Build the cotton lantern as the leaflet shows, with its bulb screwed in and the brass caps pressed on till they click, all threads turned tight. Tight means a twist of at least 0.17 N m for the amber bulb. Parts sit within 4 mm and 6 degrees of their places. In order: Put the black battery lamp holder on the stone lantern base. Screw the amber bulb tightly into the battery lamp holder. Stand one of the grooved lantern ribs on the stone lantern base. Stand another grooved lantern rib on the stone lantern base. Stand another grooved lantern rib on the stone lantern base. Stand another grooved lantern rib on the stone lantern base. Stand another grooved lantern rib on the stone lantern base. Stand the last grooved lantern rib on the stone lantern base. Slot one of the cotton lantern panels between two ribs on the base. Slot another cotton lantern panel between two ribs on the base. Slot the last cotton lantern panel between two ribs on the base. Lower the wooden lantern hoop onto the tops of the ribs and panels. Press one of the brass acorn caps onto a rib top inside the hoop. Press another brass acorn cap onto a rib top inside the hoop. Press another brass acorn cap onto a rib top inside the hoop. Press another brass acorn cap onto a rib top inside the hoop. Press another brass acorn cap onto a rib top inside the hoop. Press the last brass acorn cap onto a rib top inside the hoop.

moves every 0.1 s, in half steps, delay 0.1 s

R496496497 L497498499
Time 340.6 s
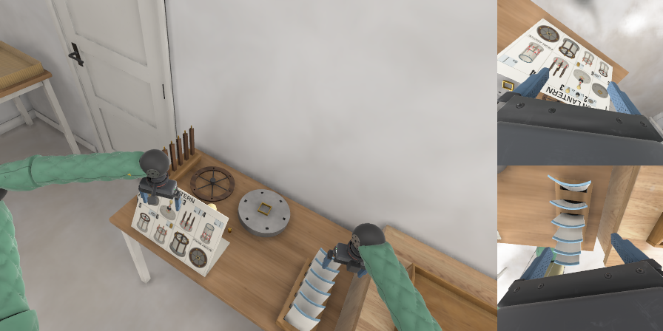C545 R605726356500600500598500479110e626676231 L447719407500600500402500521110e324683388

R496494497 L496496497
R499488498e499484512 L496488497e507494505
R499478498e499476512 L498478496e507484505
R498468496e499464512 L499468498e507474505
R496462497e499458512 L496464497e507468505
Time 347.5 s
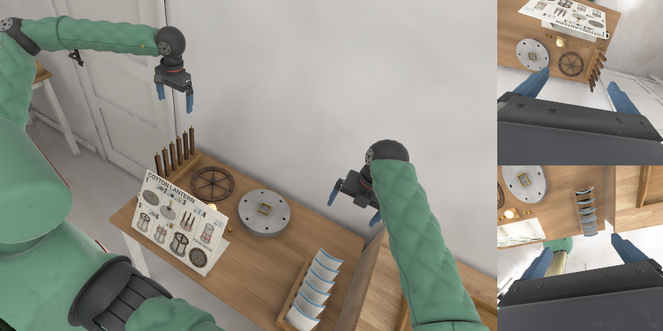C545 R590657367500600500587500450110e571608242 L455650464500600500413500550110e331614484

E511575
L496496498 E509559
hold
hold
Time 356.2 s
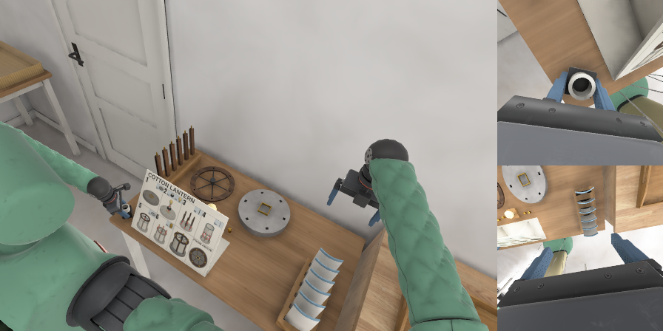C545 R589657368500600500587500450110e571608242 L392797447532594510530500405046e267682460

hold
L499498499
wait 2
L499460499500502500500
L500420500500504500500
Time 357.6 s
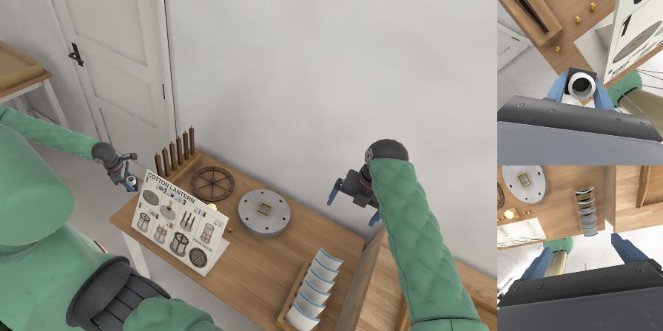C545 R589657368500600500587500450110e571607243 L404758464534594505515500401046e265668461

L528478571501508499500
L525480555501508499500
L537478539500508500500
L557472522500506500500
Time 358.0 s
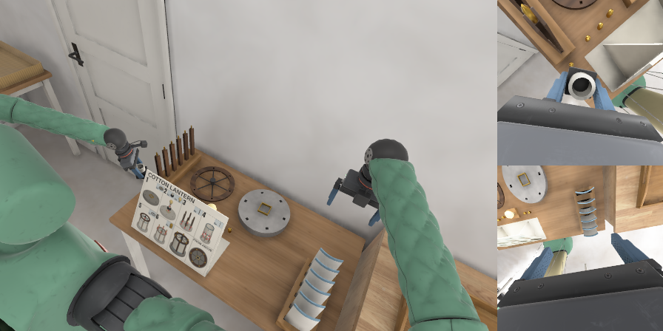C545 R589657368500600500587500450110e571608242 L411755476534594503509500400046e272665466

L580466509500506500500
L598464501501506499500e597484564
L605466503501506499500
L596474506500506500500
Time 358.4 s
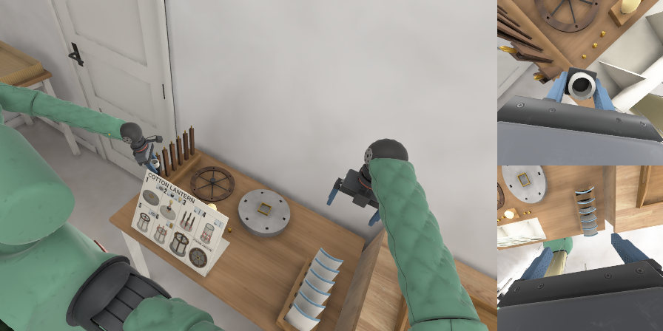C545 R589657368500600500586500450110e571608242 L427749478534594502505500400046e284663475

L580492515500506500500
L571508520501506499500
L563528519501508499500e580510533
L564540515501510499500
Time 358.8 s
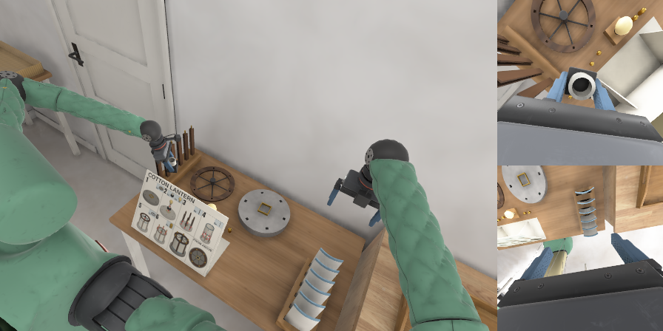C545 R589657368500600500587500450110e571608242 L446750482534594500500500400046e306663485

L576536507500510500500
L589524498500510500500
L603508489501510499500e616514528
L611502484500512497500e622506525
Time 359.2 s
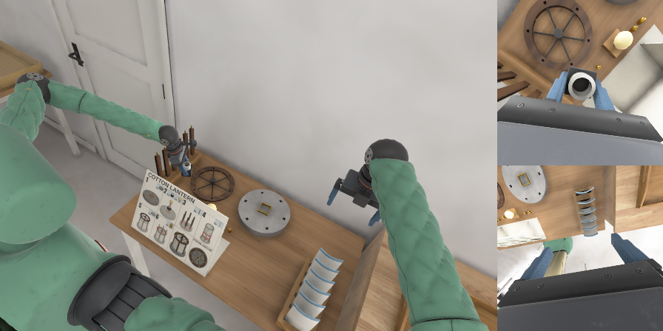C545 R589657368500600500586500450110e571608242 L461756482534594498493500400046e319665490

L610496479500512497500
L608496477500512500500
L611490471500512500500
L611496468501512499500e626510503
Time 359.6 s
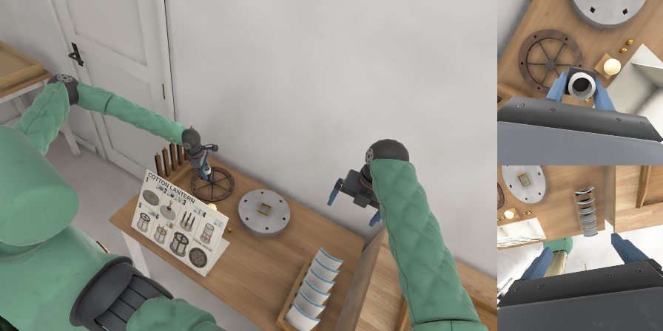C545 R589657368500600500587500450110e570608242 L488756477533594494483500401046e349667495

L608496468501512499500
L607496467501512499500
L605502465500512500500
L608502465499512499500e620522482
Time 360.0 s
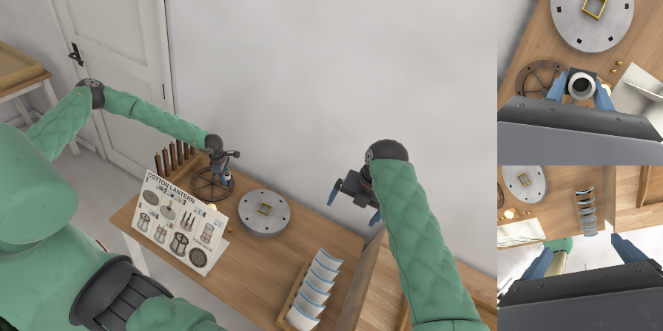C545 R590657368500600500587500450110e571608242 L511757471533594492475500403046e372669493

L611506465499512499500
L607510467501512499500
L602518468501512499500
L601526466501512499500
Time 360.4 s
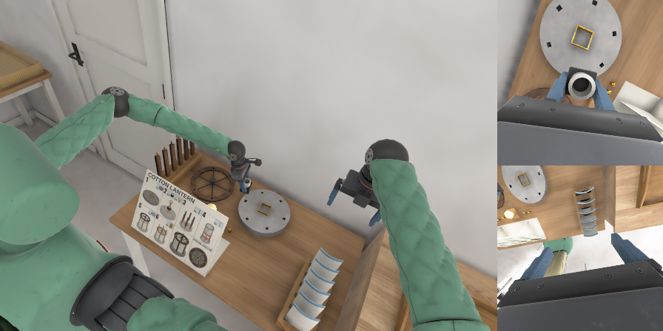C545 R590657368500600500587500450110e570607242 L534760464532594488466500406046e395673488

L598540469501510499500
L590552471501510499500
L565566480500510497500e584558452
L539570487500510497500
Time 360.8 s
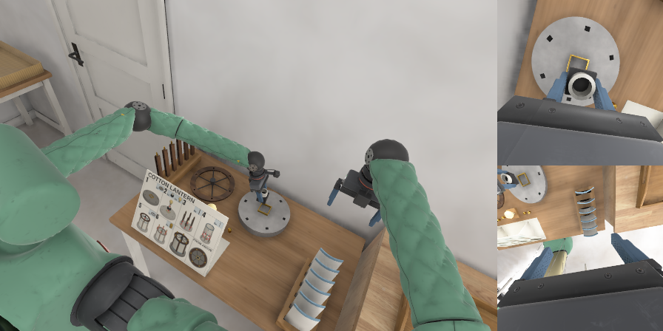C545 R590657368500600500587500450110e570607242 L553771458531594486459500409046e414683480

L517562495
L501544499500502500500
L496520501
hold
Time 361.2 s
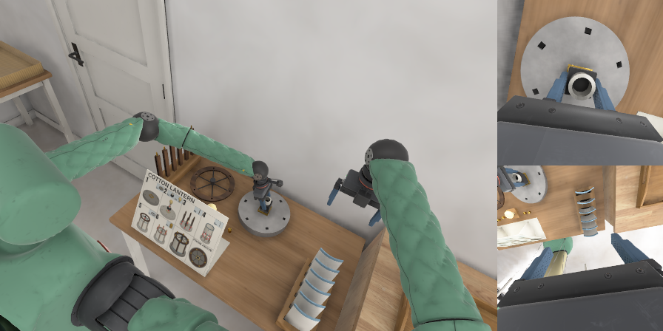C545 R589657368500600500587500450110e570607242 L555781458531594485456500410046e417689476

hold
L497496500
hold
L497498500
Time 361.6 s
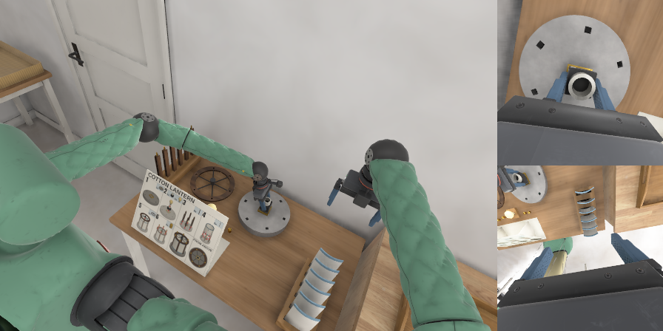C545 R589657368500600500586500450110e570607242 L555781458531594485456500410046e417689476

L496502501
L496506501
L496508501
L497506500
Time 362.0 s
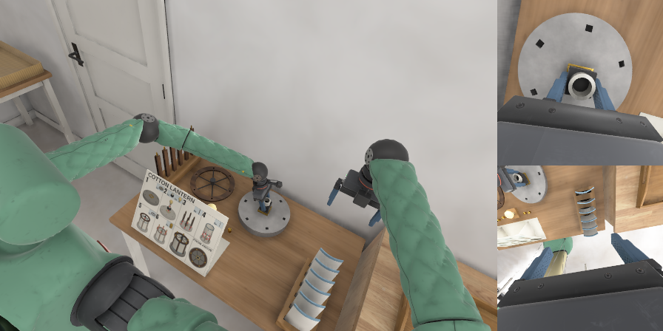C545 R589657368500600500587500450110e570607242 L555783458531594485456500410046e417690476

L497506500
L499506499
L497510500
L497508500
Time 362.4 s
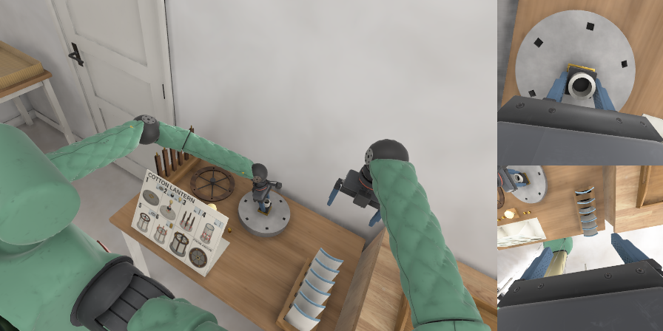C545 R589657368500600500587500450110e570607242 L555785458531594485456500410046e418691476

L496508498
L497504497
hold
L497498500
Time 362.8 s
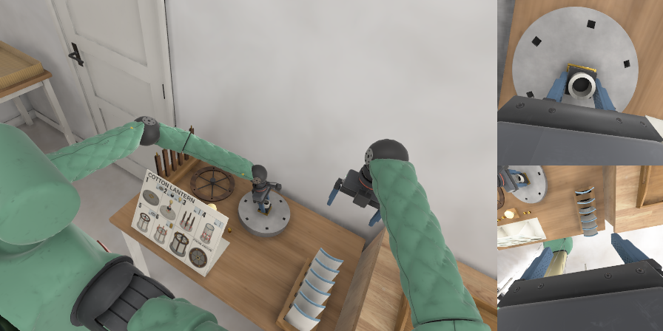C545 R589657368500600500587500450110e570607242 L555787458531594485456500410046e418693475

hold
hold
L497500500500500500516
hold
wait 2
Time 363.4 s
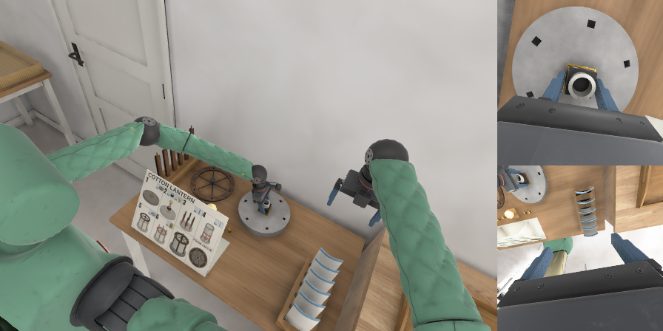C545 R589657368500600500587500450110e570607242 L555787458531594485456500410062e418693475

hold
hold
L496476498
L496442498
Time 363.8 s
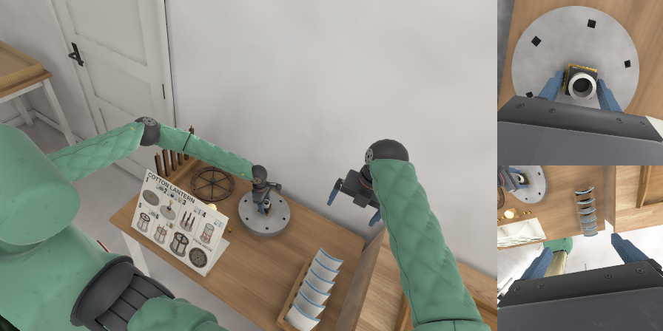C545 R589657368500600500587500450110e570607242 L555787458531594485456500410062e418693475

L490422498501494501500
L479426497502484506500
L460444498505474512500
L442460498506468516500
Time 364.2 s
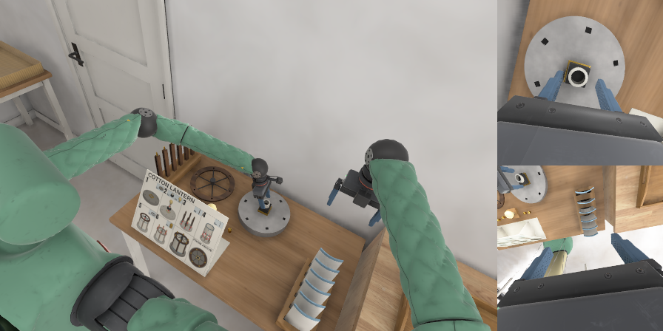C545 R589657368500600500587500450110e570607242 L552774458529595488463500407062e416685478

L432474496505466517500
L429482496503464516500
L428486494502464517500e491466508
R496496498 L425486491500464518500e493470507
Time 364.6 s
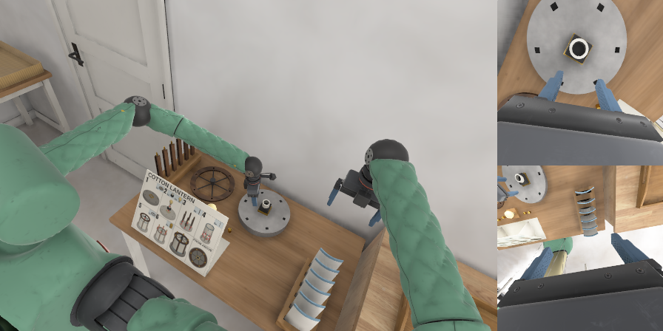C545 R589657368500600500587500450110e570607242 L539770457520598498487500401062e411674482

L425486491500462518500
L424490493499462520500
L425490491499464520500
L423492491496464520500
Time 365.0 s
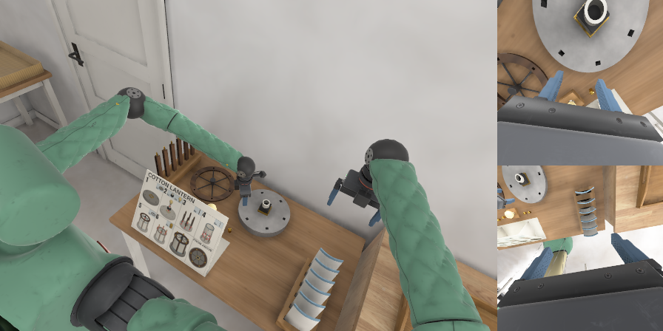C545 R589657368500600500587500450110e570608242 L524768456507600501514500401062e406667485

L425490491495464518500
L427492490493464517500
L427494487493464517500
L427496487493464517500
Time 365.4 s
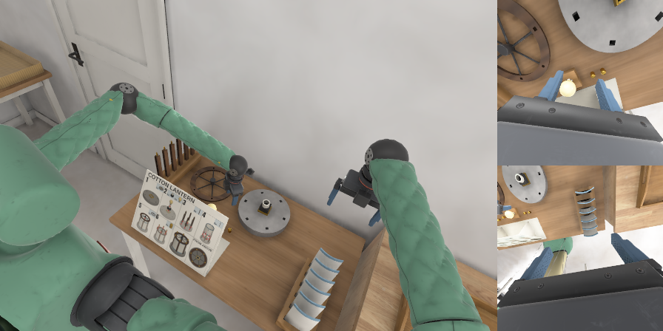C545 R589657368500600500587500450110e570608242 L510766454495600498539500408062e399665487

L427498487491464516500
L427502487489464515500
L431508489489464515500
L440514489491468514500e476518506
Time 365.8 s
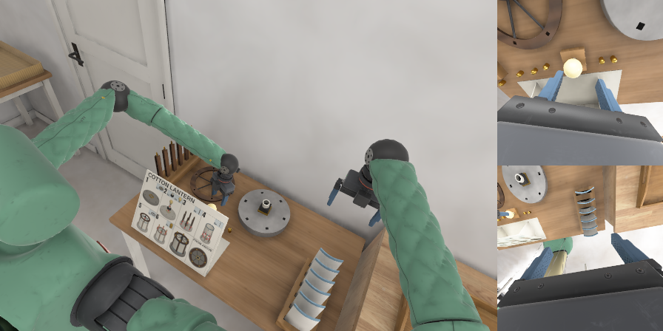C545 R589657368500600500587500450110e570608242 L495767451486598489561500421062e391665490

L458522492492476509500e489520502
L480530496496486504500
L493528498497494503500
hold
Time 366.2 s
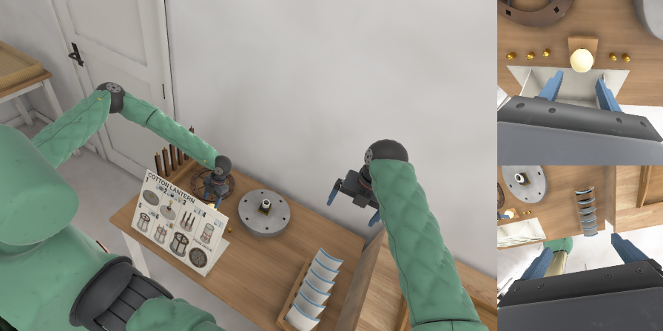C545 R589657368500600500586500450110e570608242 L488773450482597482572500431062e386669491

hold
hold
hold
hold
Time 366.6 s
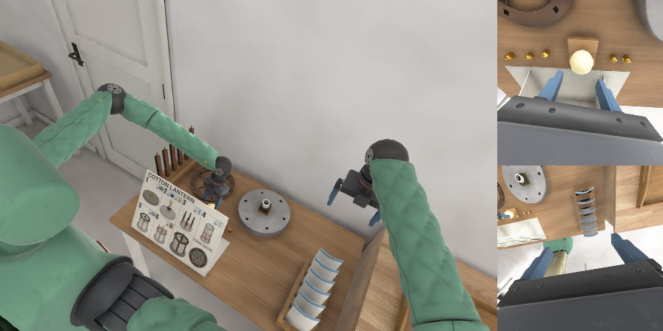C545 R589657368500600500587500450110e570608242 L488773450482597481572500431062e386669491

L499498499
L499502501
L499506501
L497508500
L497508500
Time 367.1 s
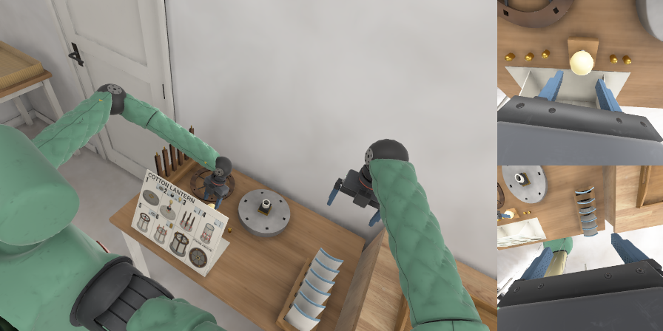C545 R589657368500600500587500450110e570608242 L489774450482597481572500431062e386670491

L497508500
L497510500
L497510500
L497508500
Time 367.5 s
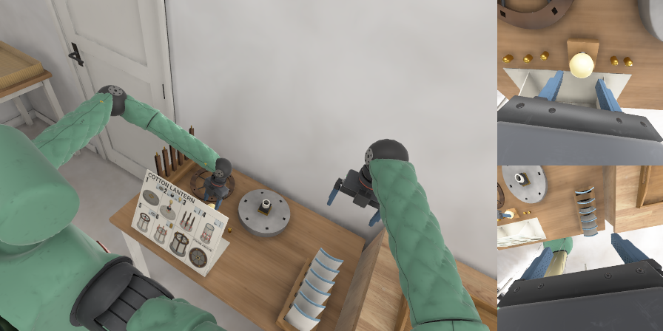C545 R589657368500600500587500450110e570608242 L488777451482597481572500431062e386672491

L499508499
L499508499
L496508498
L496508498
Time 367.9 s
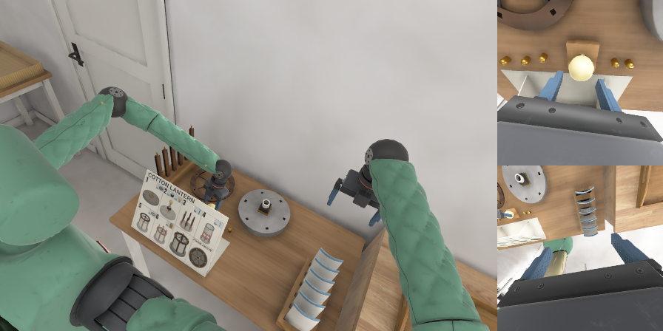C545 R589657368500600500587500450110e570608242 L489779451482597481572500431062e387673491

L497510500
L499510499
L497510500
L497508500
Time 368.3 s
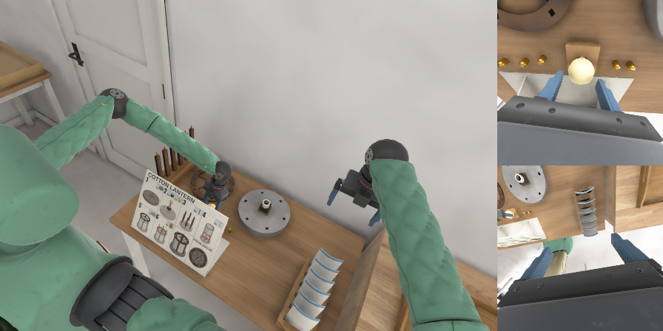C545 R589657368500600500587500450110e570608242 L489781450482597481572500431062e387675490

L497508500
L499508499
L499508499
L497508500
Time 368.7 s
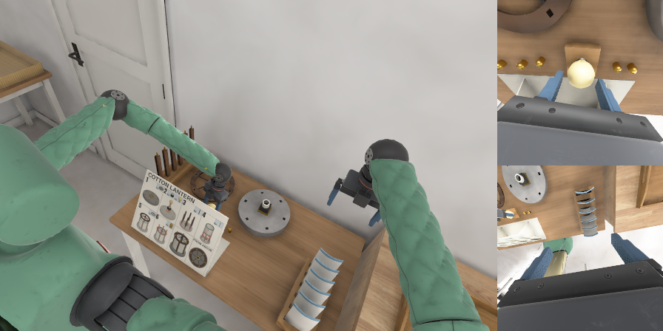C545 R589657368500600500587500450110e570608242 L489784450482597481572500431062e387676490

L497508500
L497508500
L497508497
L496508498
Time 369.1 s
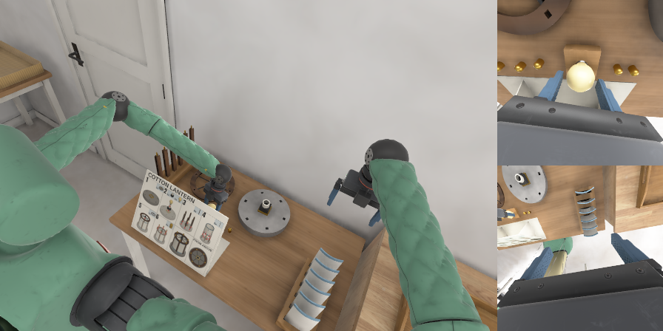C545 R589657368500600500587500450110e570608242 L489786451482597481572500431062e388678490

L497508500
L497508500
L499504499
hold
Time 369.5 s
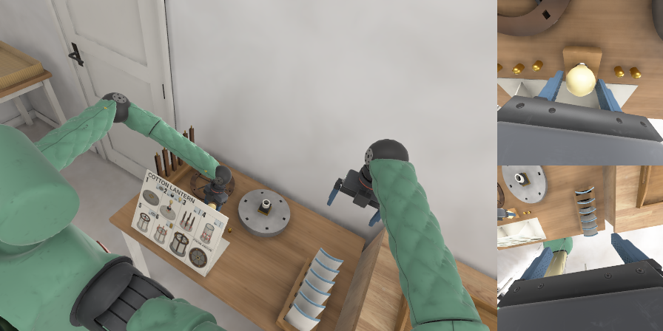C545 R589657368500600500587500450110e570608242 L488788450482597481572500431062e388679490

hold
hold
L497498500500500500485
hold
hold
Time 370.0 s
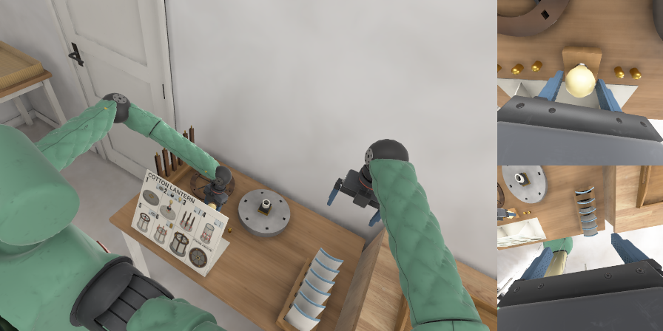C545 R589657368500600500587500450110e570608242 L489788450482597481572500431051e388679490

hold
hold
L497498500501500499496
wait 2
L497468500
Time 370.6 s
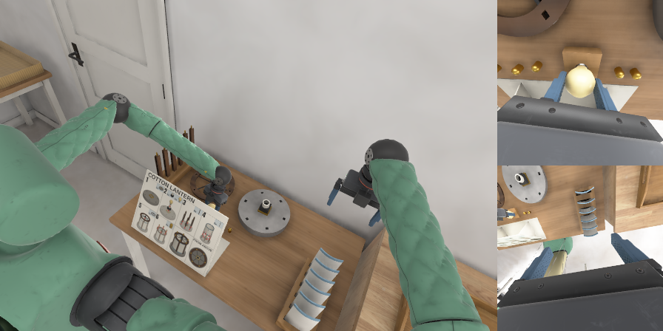C545 R589657368500600500587500450110e570608242 L488788450482597482572500431050e388679490

L499440499500502500500
L507428499500506500500
L519444497499512501500e527476495
L548466503500522500500e560488484
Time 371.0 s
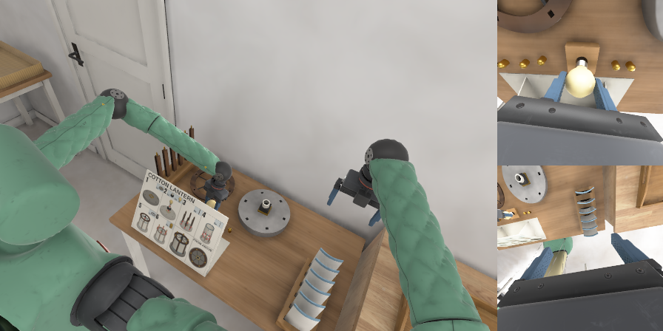C545 R589657368500600500587500450110e570608242 L490778450482597482570500429050e388672490

L573490504500528500500e588506473
L586516504500530500500
L582530505500530500500
L559544503501528499500
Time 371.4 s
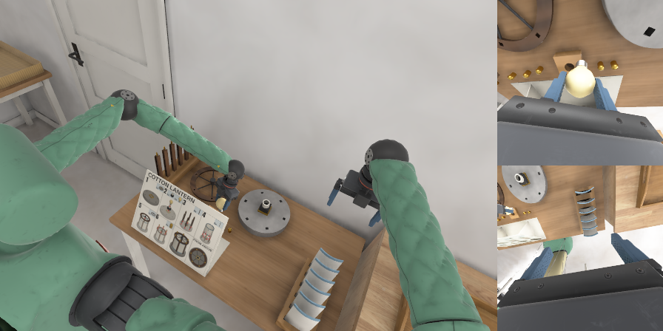C545 R590657368500600500586500450110e570607242 L502777451478596485558500418050e401673486

L532552503501522499500
L510548502
L500536500
L497518500
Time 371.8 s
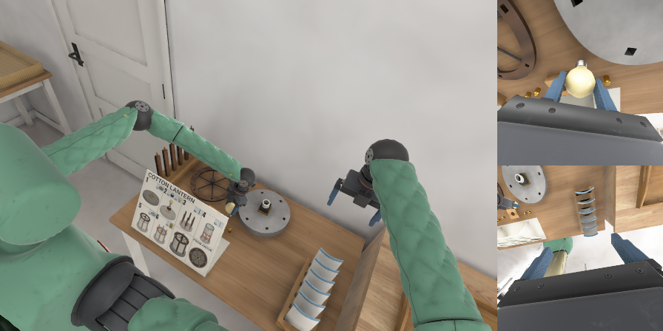C545 R589657368500600500587500450110e570607242 L511788452476596489545500411050e411681481

hold
hold
hold
L497498500500500500514
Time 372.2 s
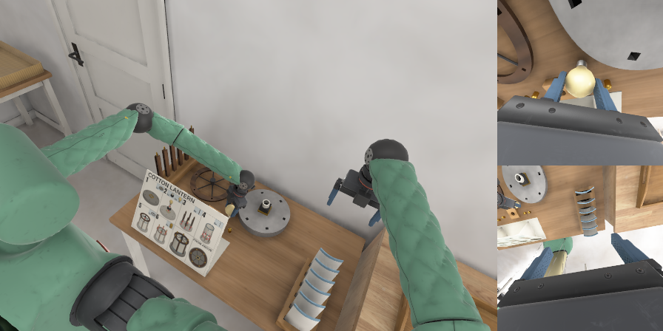C545 R589657368500600500587500450110e570607242 L512790452477597489545500411050e412682481

hold
hold
hold
L496492498
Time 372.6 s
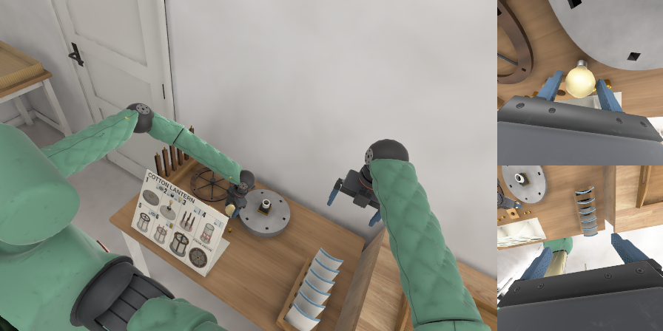C545 R589657368500600500586500450110e570607242 L512790452476597489545500411064e412682481

L497468497
L499440499
L499426499
L497430500
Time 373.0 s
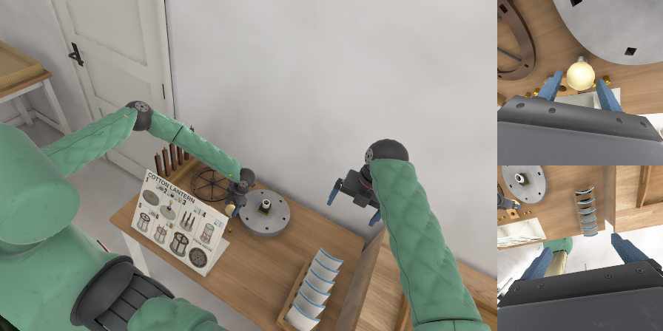C545 R589657368500600500587500450110e570607242 L512783452477597489545500411064e410676482

L496446498
L499460501
L497478500
hold
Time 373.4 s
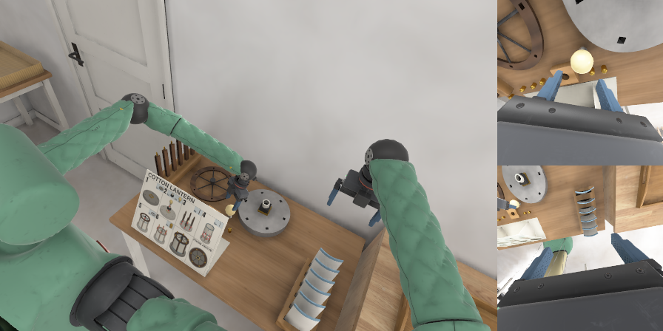C545 R589657368500600500587500450110e570607242 L512773452477597489545500411064e409672483

hold
hold
hold
hold
L499492499505496490512
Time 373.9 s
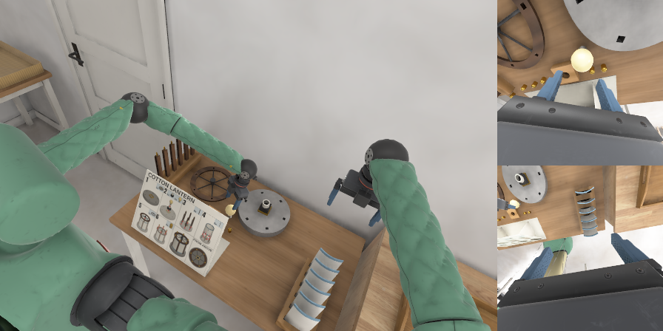C545 R589657368500600500587500450110e570607242 L511772452476597489545500411064e409671483

L500490500508492482500
L497496500511490477500e481492509
L497506500513490475500
L500510500513490478500
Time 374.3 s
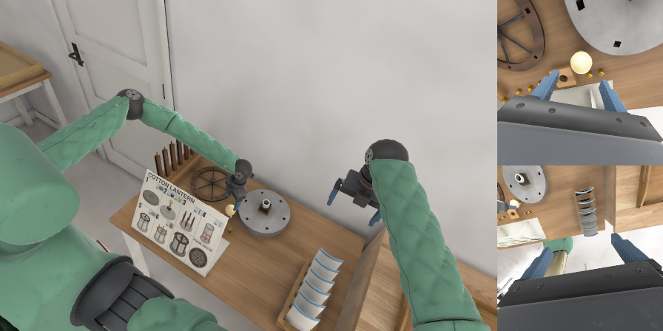C545 R589657368500600500587500450110e570607242 L512772452491599495550500414076e403669486

L500514500511490482500
L500518500506494489500
L497522500503498495500
L499514499
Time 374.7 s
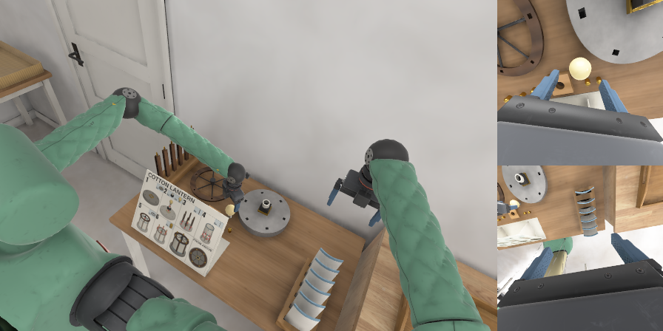C545 R589657368500600500587500450110e570607242 L512776452500600500554500416076e401669487

L497504500
hold
hold
hold
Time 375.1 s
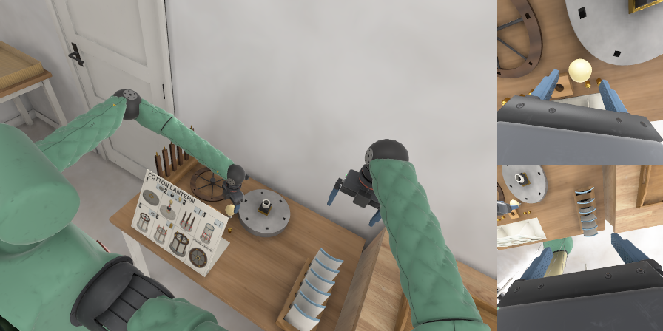C545 R589657368500600500587500450110e570607242 L512777452500600500554500416076e401671486

hold
L497522500
L499546501500498500500
L497558500
L499554499
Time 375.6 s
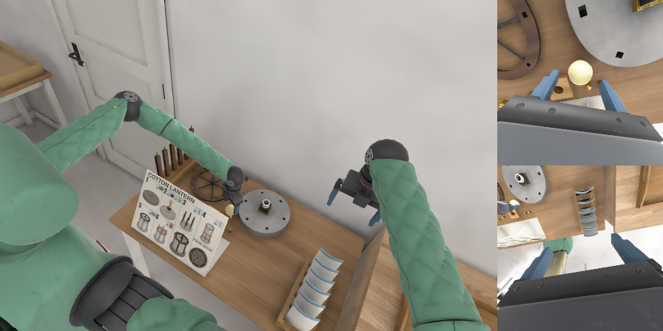C545 R589657368500600500587500450110e570607242 L512784453500600500555500416076e402676486

L499542499
L497528497
L497512500
L497502500
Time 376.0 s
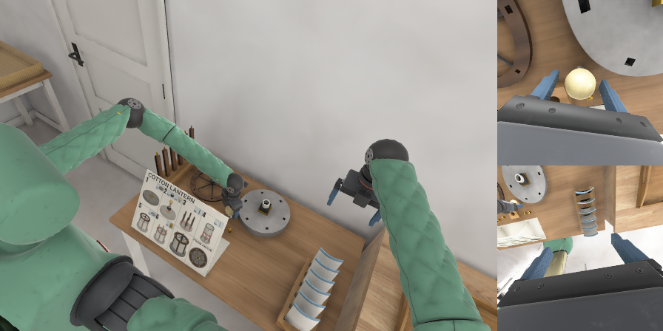C545 R589657368500600500587500450110e570607242 L512792452500600500555500416076e403680485

hold
L499496499500500500471
hold
hold
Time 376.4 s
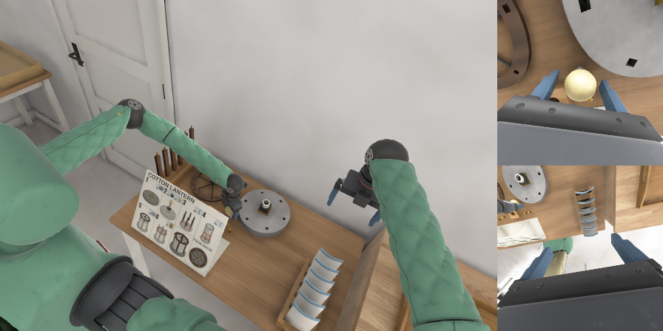C545 R589657368500600500587500450110e570607242 L512792452500600500555500416076e403680485

L497498500
hold
hold
L497498500501500499496
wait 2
